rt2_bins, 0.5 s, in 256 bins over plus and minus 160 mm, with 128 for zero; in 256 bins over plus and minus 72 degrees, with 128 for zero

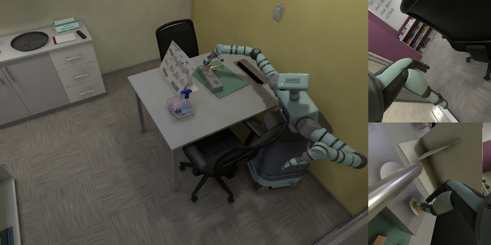R 580 -679 115, 8 -37 -93, 98 22 0, 0, tips 13 29 105, 14 46 106, 5 37 55. L 326 455 175, 0 0 -100, -100 0 0, 81, tips 13 10 103, 18 -89 104, 3 -89 105. Base. Camera 1088 1104 1440, -12 -65 -75, -99 16 2

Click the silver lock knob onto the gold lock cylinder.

0 128 128 126 128 128 128 255 128 128 128 128 128 128 128 128 128 128 128 128 128 128 128 0 128 128 128 128 128 128 128 128 128 128 128 128
